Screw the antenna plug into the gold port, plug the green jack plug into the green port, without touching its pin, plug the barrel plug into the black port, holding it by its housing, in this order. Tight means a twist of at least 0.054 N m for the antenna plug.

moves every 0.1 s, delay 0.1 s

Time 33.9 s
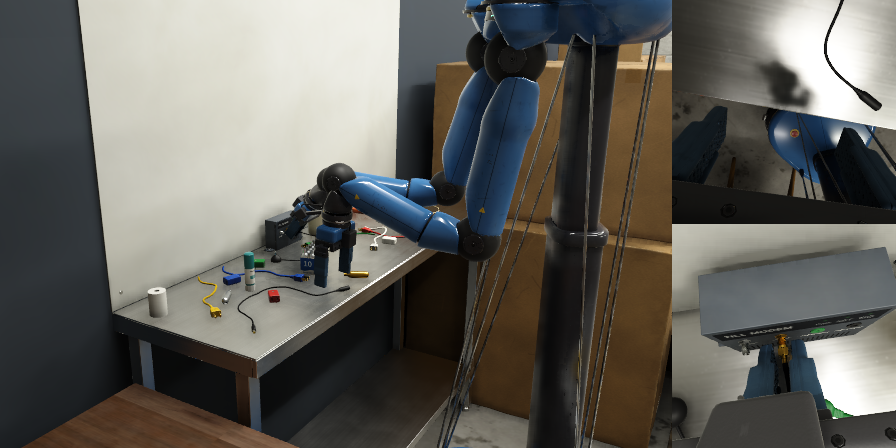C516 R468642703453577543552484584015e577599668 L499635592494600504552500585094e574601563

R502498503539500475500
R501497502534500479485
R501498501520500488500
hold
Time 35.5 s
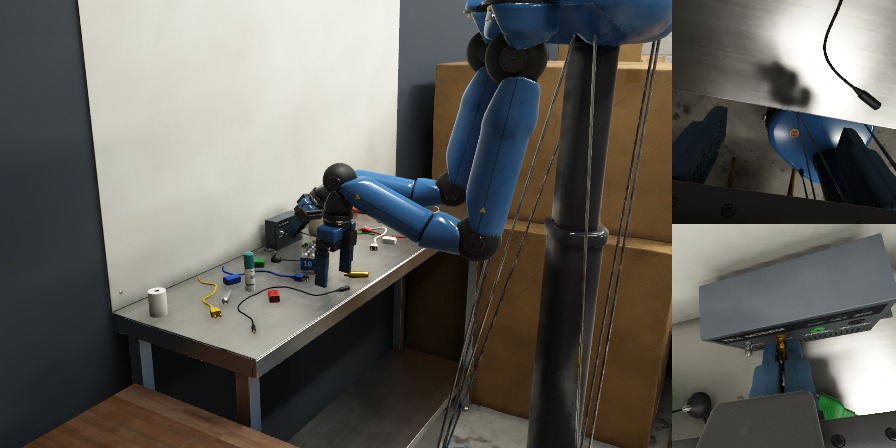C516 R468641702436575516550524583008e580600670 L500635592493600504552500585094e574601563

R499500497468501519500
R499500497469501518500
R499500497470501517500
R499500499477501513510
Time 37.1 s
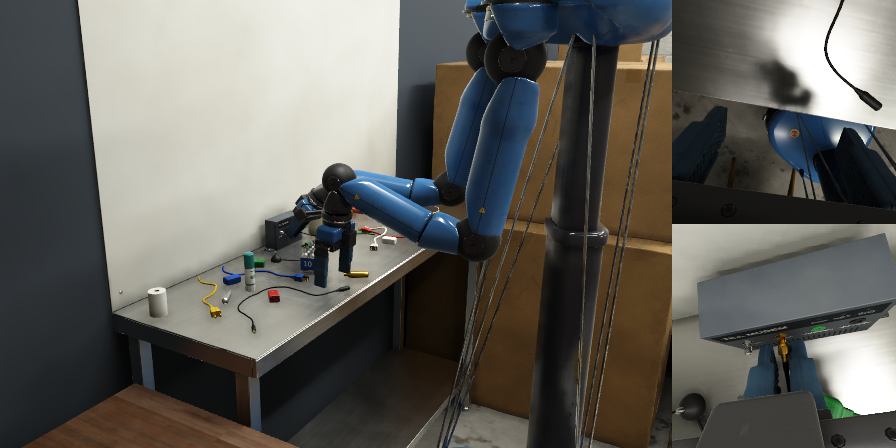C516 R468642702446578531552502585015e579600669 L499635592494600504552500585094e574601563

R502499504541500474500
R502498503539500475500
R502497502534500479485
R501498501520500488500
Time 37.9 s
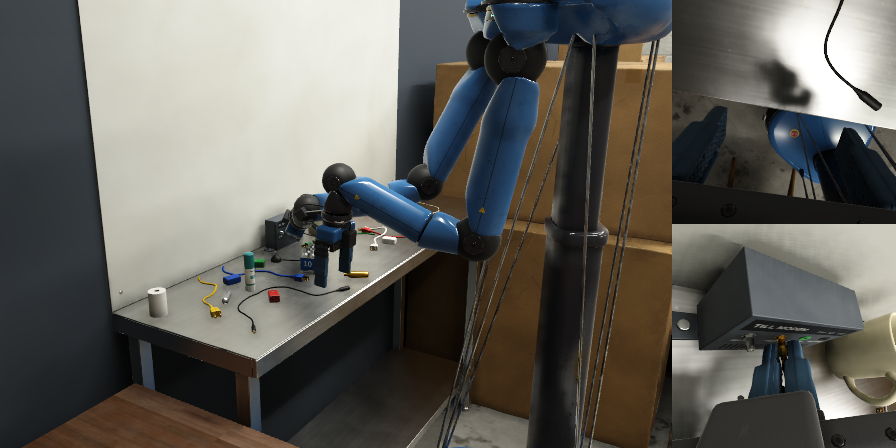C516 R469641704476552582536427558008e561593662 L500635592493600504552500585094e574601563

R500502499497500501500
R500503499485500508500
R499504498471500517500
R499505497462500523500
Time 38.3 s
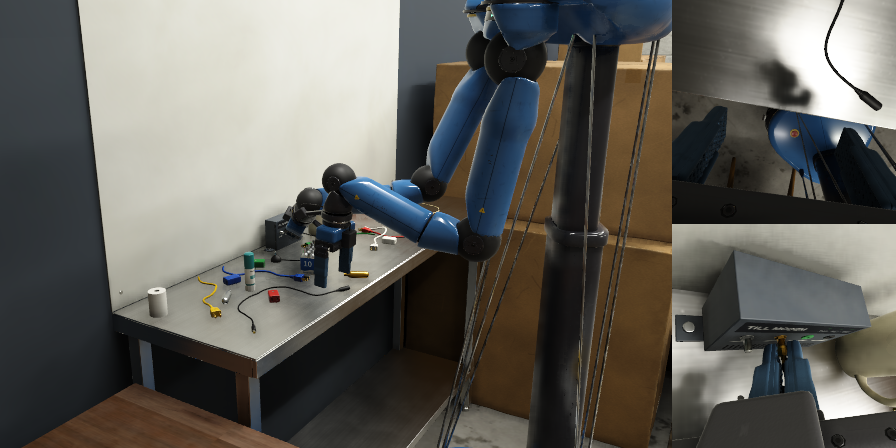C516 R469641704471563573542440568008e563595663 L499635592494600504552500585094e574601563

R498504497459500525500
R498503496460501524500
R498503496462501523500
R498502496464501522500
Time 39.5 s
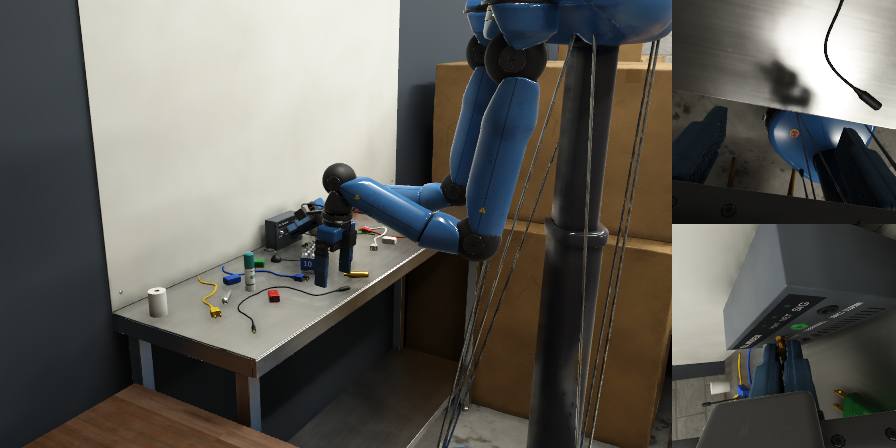C516 R467640701412542477529584546008e585600673 L499635592493600504552500585094e574601563

hold
R500500500500500500500
hold
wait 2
R500500500500500500510
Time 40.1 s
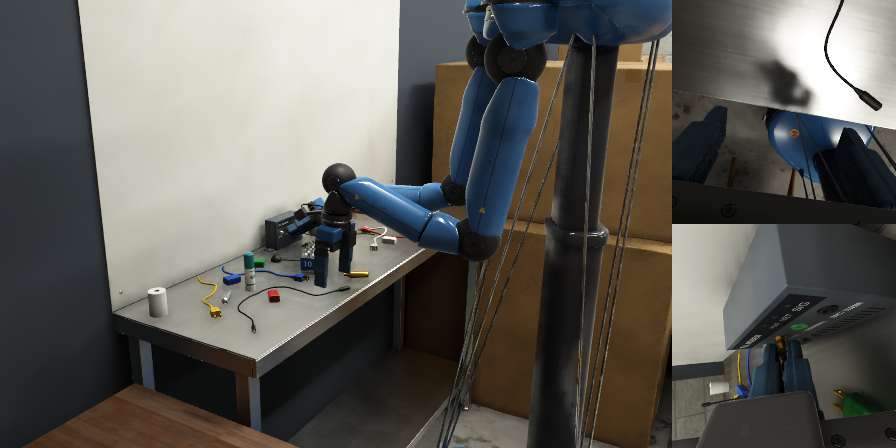C516 R467640701412543478529584547008e585600673 L499635592494600504552500585094e574601563

R500500500500500500507
hold
hold
R500500500504500497500
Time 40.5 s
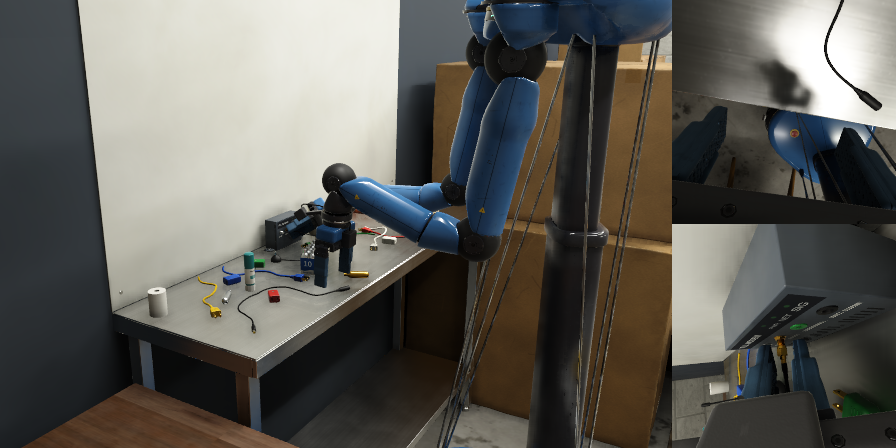C516 R467640701412543478529584547017e585600673 L499635592494600504552500585094e574601563

R501502500516500490500
R501503500526500484500
R501502501530500481500
R501501503531500480500
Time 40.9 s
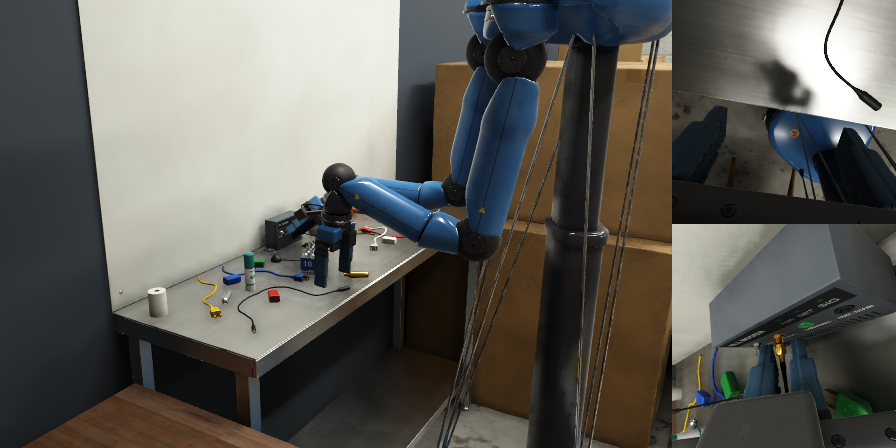C516 R467642701422562492541561567015e586601672 L499635592494600504552500585094e574601563

R501501504533500480500
R502501504535500478500
R502500504537500477500
R502500504540500476500
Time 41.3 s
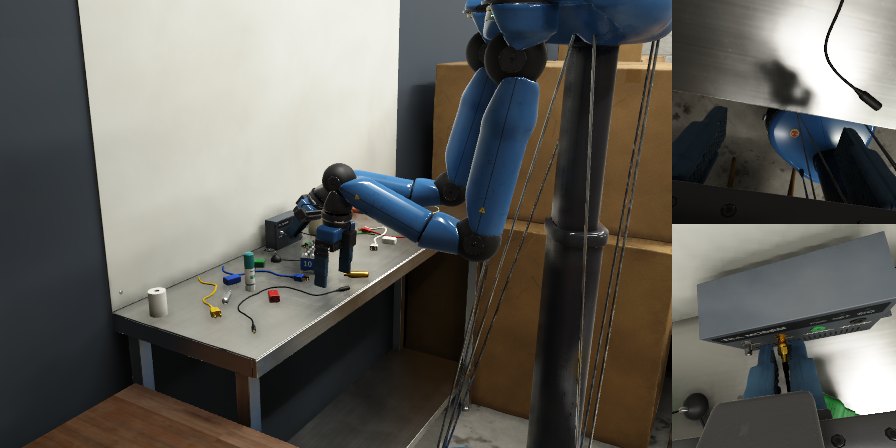C516 R468642702445578529552505585015e580600670 L499635592494600504552500585094e574601563

R503499504542500474500
R502498503540501475500
R501497502535501478486
R501498501522500485500
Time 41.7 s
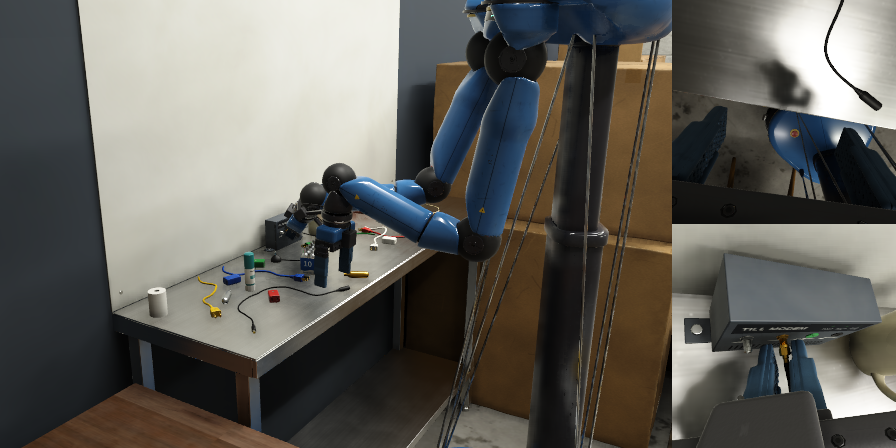C516 R468642704472561574542439567015e566596665 L499635592494600504552500585094e574601563

R501499501508500494500
hold
hold
hold
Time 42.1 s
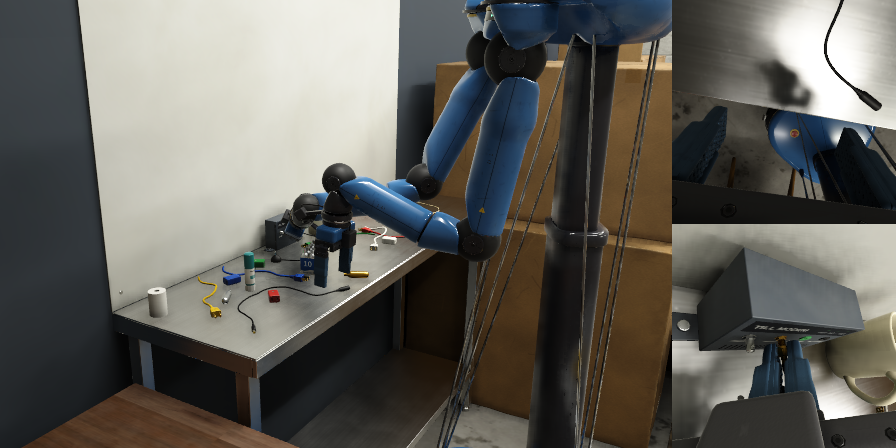C516 R469641704477553582536427558008e560593662 L499635592493600504552500585094e574601563

R500501499499499500500
R500503499488500507500
R499504498474500516500
R499505497464500522500
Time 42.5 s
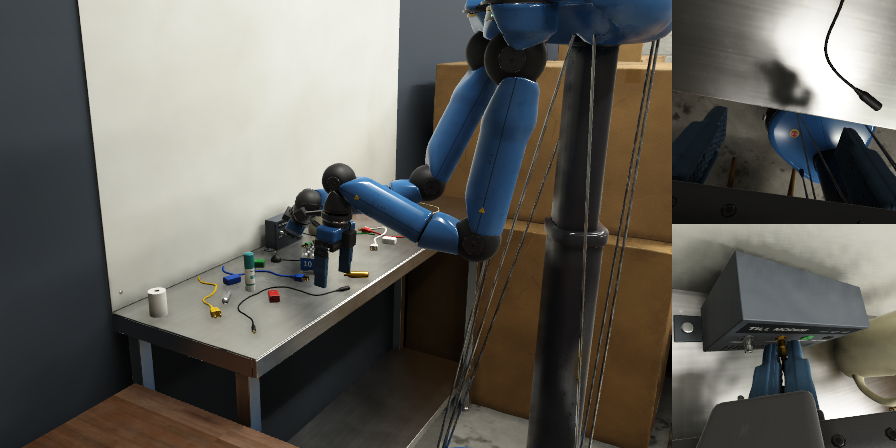C516 R469641704473561574542438566008e562594663 L499635592494600504552500585094e574601563

R499504497459500525500
R498504496460500525500
R498503496462501523500
R498502496463501522500
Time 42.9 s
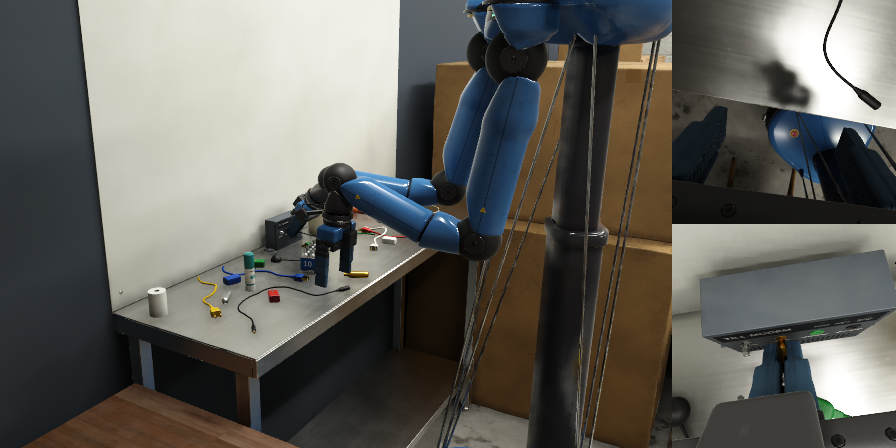C516 R468641702444578530552504586008e577599669 L500635592493600504552500585094e574601563

R499501496466501521500
R499501497468501519500
R499500497468501518500
R499500497469501517500
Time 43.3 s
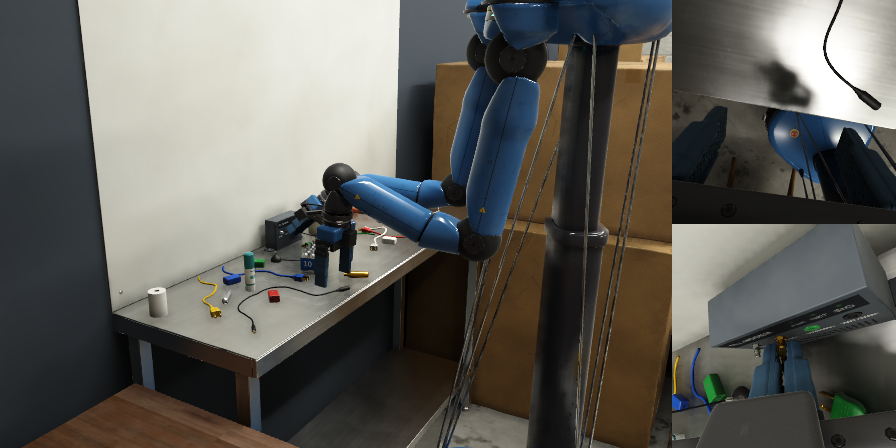C516 R467641701421561492541561568008e585600671 L500635592493600504552500585094e574601563

R500500498475501514510
R500500499487501507507
hold
hold
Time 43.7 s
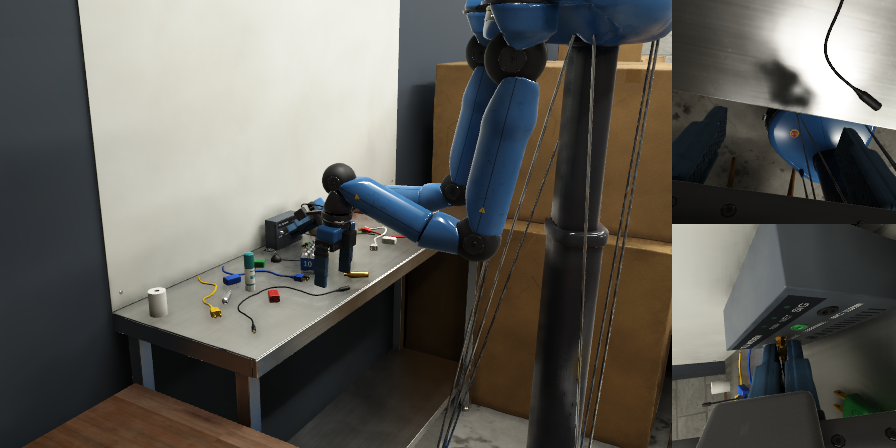C516 R467641701412542477528584546016e585600673 L499635592494600504552500585094e574601563

R500501500505500497500
R501502501516500490500
R501502501526500483500
R501501502530500481500
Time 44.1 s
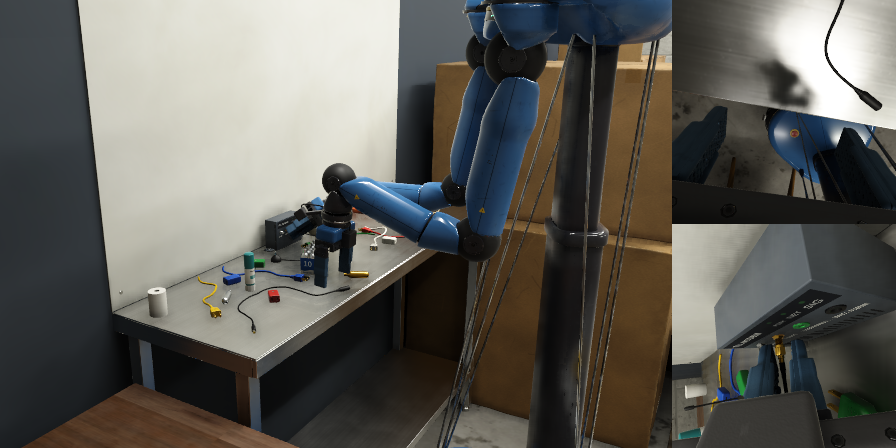C516 R467642701417554485537572559015e585600672 L499635592494600504552500585094e574601563

R502501503532500481500
R502501503533500480500
R502501504535501478500
R502500505537501477500
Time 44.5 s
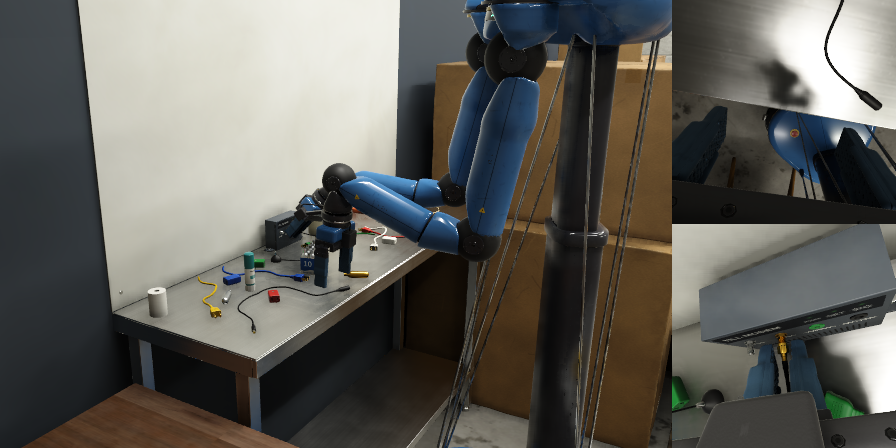C516 R468642702438576518551522583015e582600670 L499635592494600504552500585094e574601563

R502500504539500475500
R502499504541500473500
R502498503540500475500
R502498502536500478486
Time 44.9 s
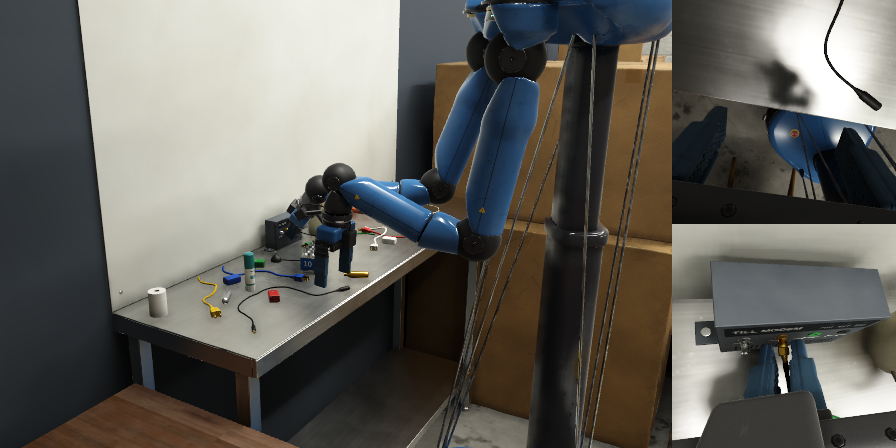C516 R468642704466569564546453575015e570597666 L499635592494600504552500585094e574601563

R501498501523500485500
hold
R500500500
hold
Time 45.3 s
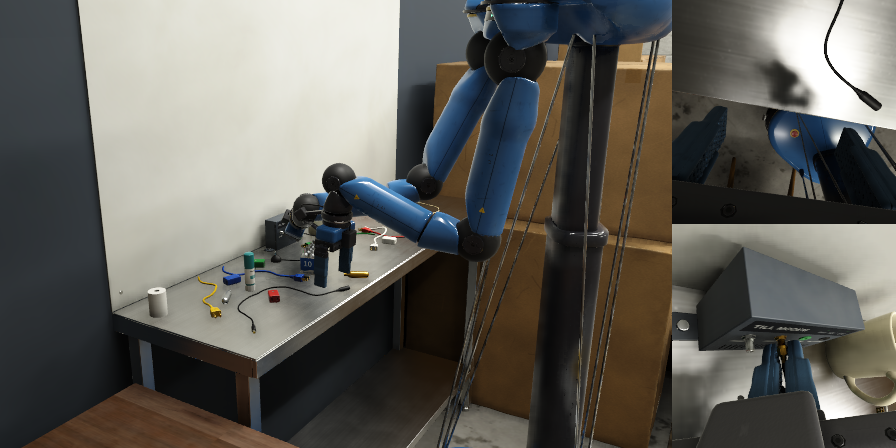C516 R469641704477553582536427558008e560593662 L499635592493600504552500585094e574601563

R500502499488500507500
R499503498474500516500
R498504497464500522500
R498504497460500525500
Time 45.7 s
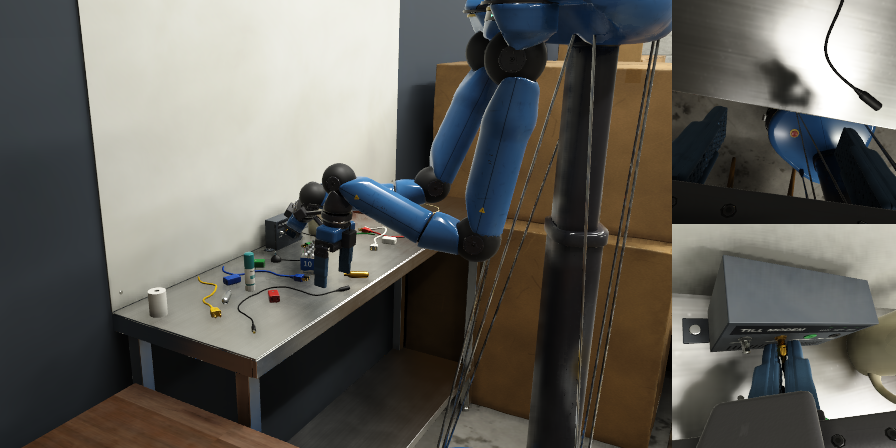C516 R469641704467568565546452574008e566596665 L499635592494600504552500585094e574601563

R498502496460500525500
R498501496462501524500
R498501496464502522500
R498500497466501520500
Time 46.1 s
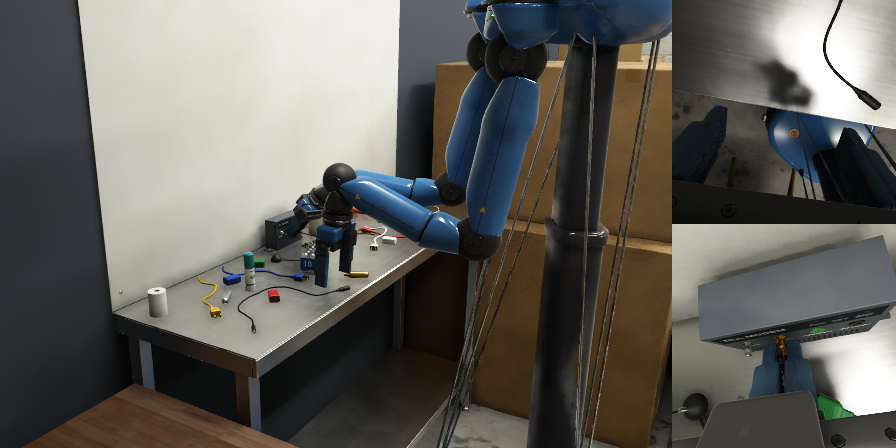C516 R468642702438576518551521584008e580600670 L500635593494600504552500585094e574601563

R499500497468501519500
R499499497469501519500
R499499498470501518500
R500499499476501514510
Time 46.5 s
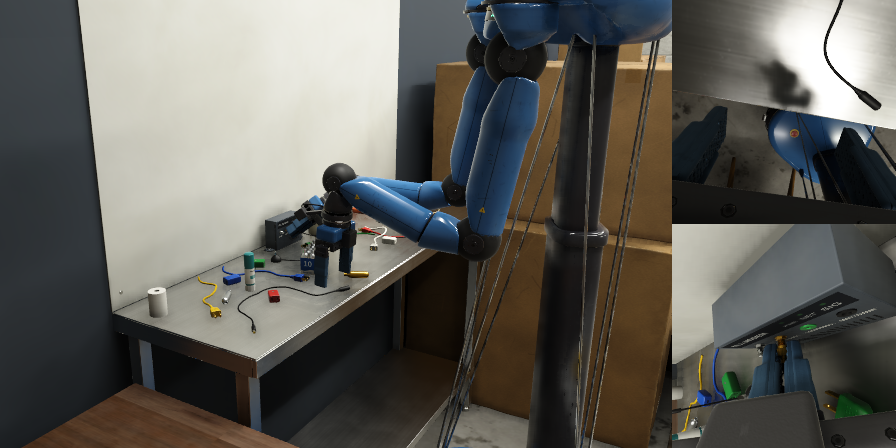C516 R467641701417554485536572560008e585600672 L499635592494600504552500585094e574601563

R500500500488501507507
R500500500497501501500
hold
hold
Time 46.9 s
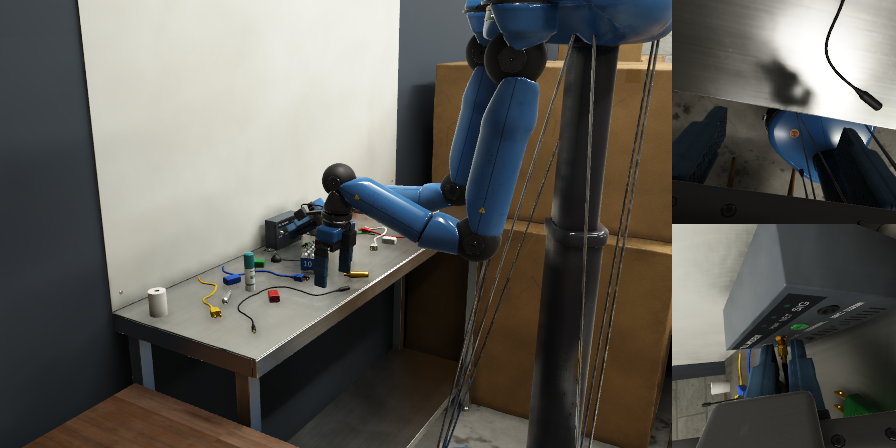C516 R467640701412542477528584546017e585600673 L499635592494600504552500585094e574601563

hold
R501501500504500497500
R501502500516500489500
R501502501526500483500
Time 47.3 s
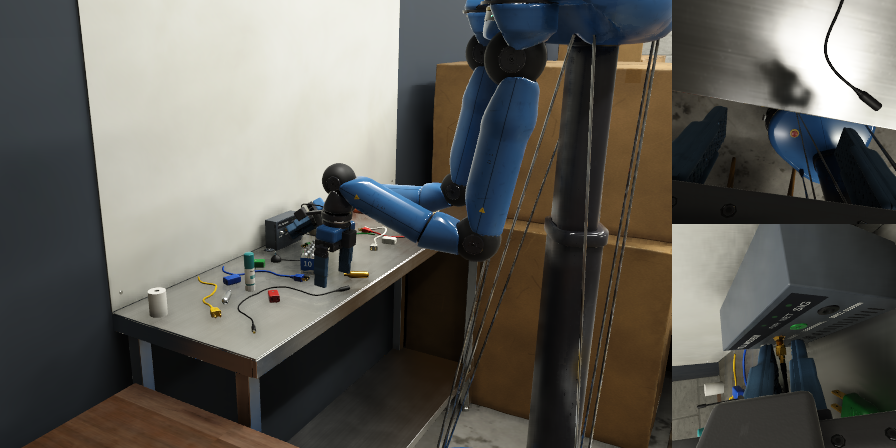C516 R467641701414547480532580551015e585600673 L499635592494600504552500585094e574601563

R501502502530500482500
R501502502531500481500
R501501503533500479500
R502501504535500478500
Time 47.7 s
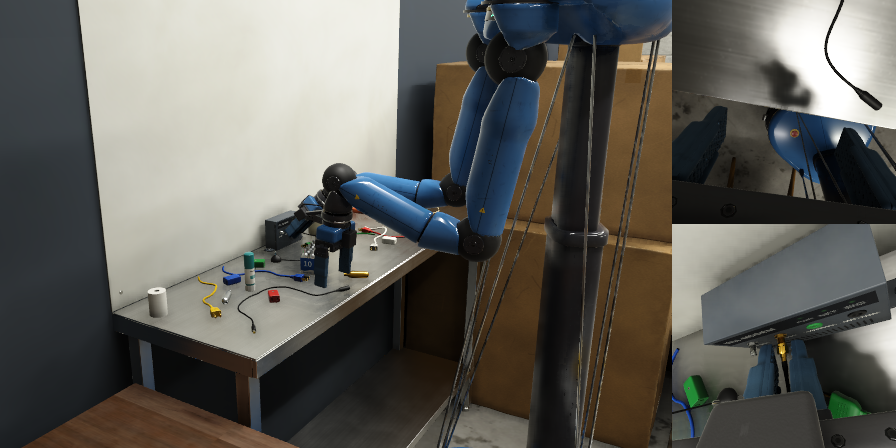C516 R467642701432573508549537579015e584600671 L499635592494600504552500585094e574601563

R502500505537500477500
R503500505539500475500
R502499504542500474500
R502498503540500475500
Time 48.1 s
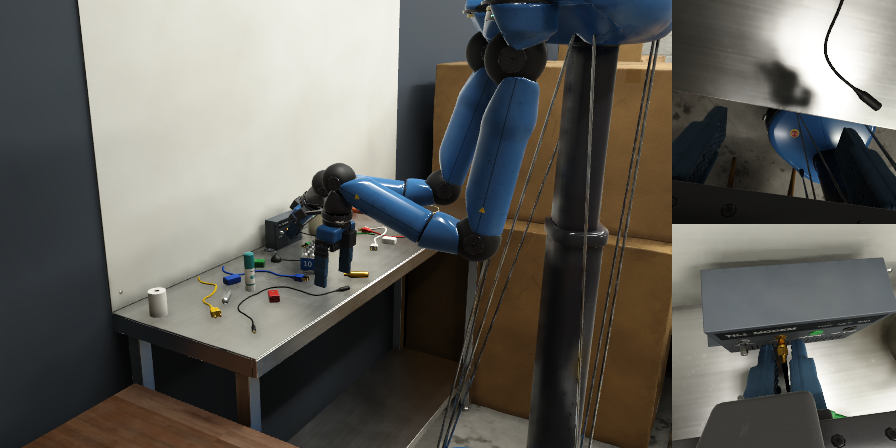C516 R468642703459574553550470581015e574598668 L499635592494600504552500585094e574601563

R502497502535500478485
R501497501523500485500
hold
hold
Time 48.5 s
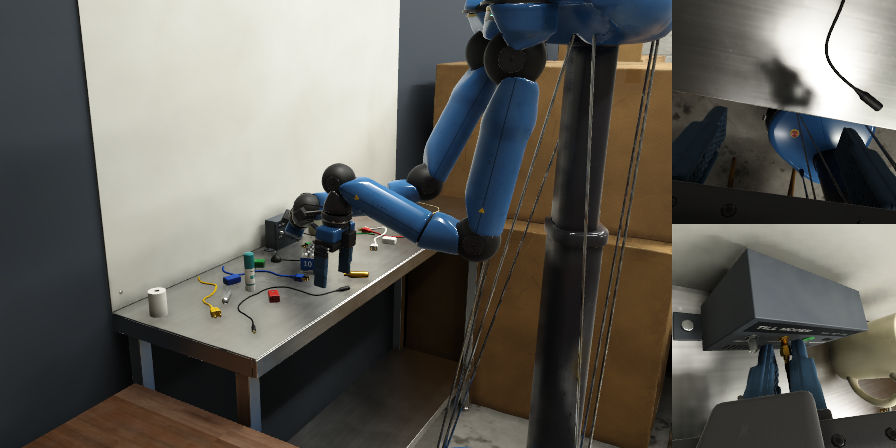C516 R468641704476553581536427558015e561594662 L499635592494600504552500585094e574601563

R501500501500500500500
hold
hold
hold
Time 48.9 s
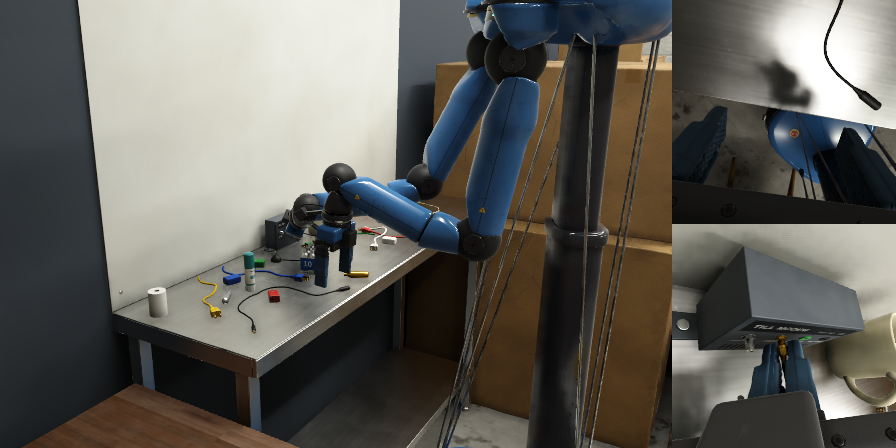C516 R469641704477553582536427558009e560593662 L500635592493600504552500585094e574601563

R500501499499500501500
R499502499488500507500
R499503498474500516500
R498503497465500522500
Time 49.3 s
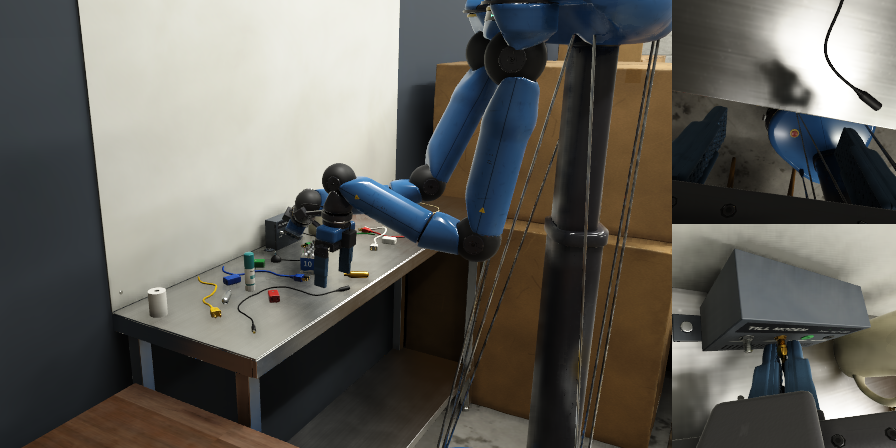C516 R469641704473562574541438567008e562594663 L499635592494600504552500585094e574601563

R498503496460500525500
R498502496460500525500
R498501496462501524500
R498500496464502522500
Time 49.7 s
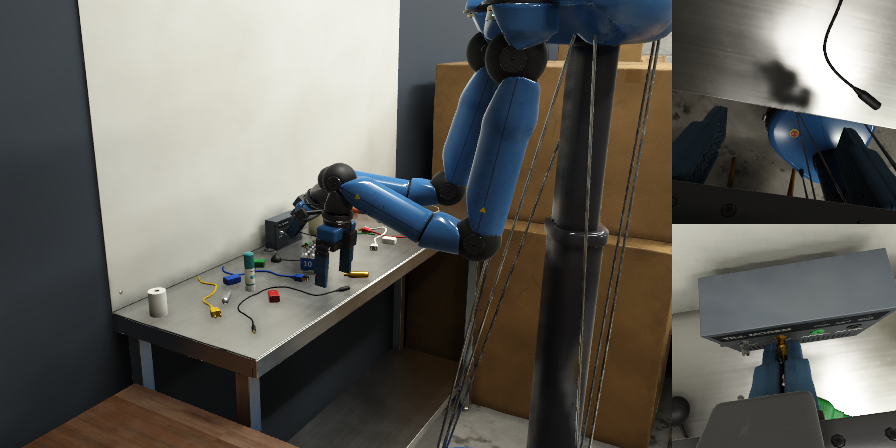C516 R468642702445578529551504586008e577599669 L500635592493600504552500585094e574601563

R498500497466501520500
R499499497468501520500
R499499498469501519500
R499499498470501517500
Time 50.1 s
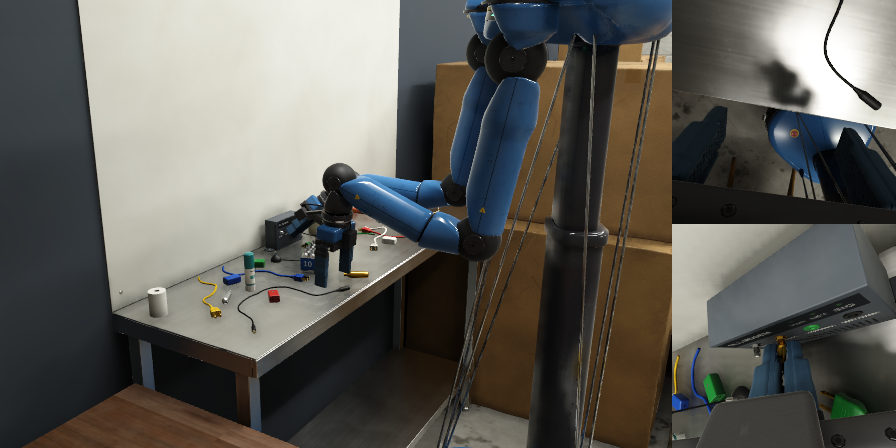C516 R467641701421561492541561568008e585600671 L500635592494600504552500585094e574601563

R500499499475501514500
R500499500487501507500
hold
R500501500500501500500
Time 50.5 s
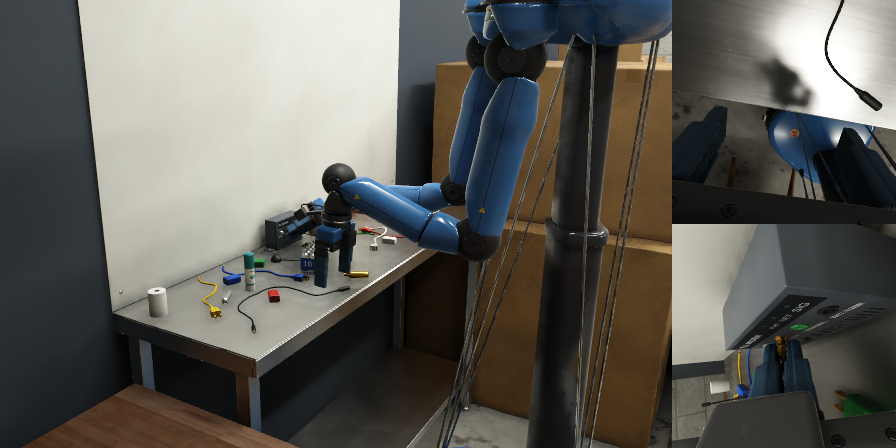C516 R467641701412542477529584546008e585600673 L499635592494600504552500585094e574601563

hold
hold
R501501501500500499510
R501501501500500499507
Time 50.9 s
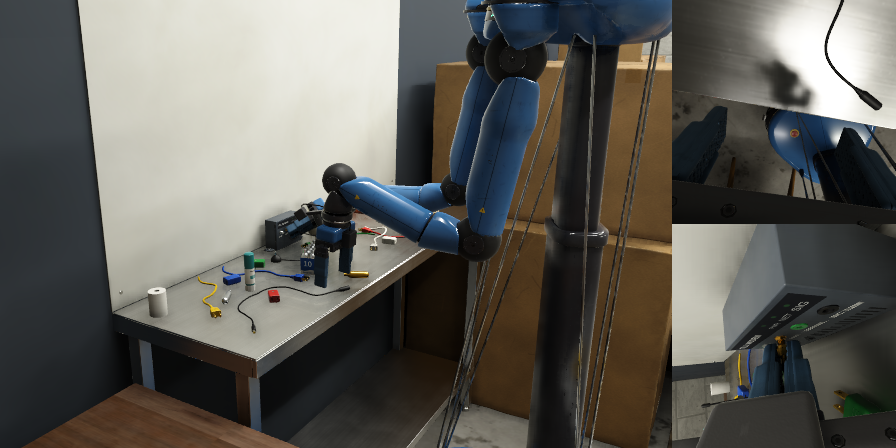C516 R467641701412542478529584546008e585600673 L499635592494600504552500585094e574601563

hold
hold
hold
hold
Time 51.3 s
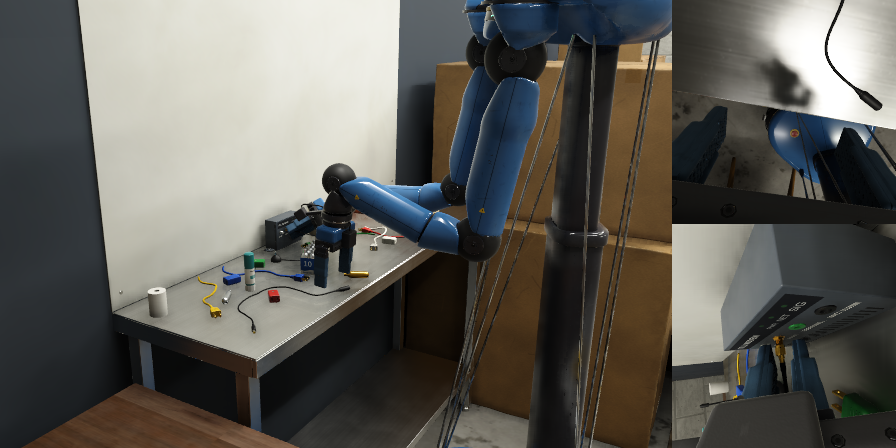C516 R467641701412543478529584546015e585600673 L499635592494600504552500585094e574601563

R500500500505500497500
R500501499516500490500
R501501500525500484500
R501501501530500482500
